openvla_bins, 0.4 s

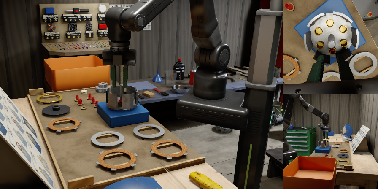R -78 -37 1122, -2 95 32, 100 5 -8, 27. Base. Camera 1357, 2 -95 -32

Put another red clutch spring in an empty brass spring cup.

94 111 173 128 128 128 62 128 128 128
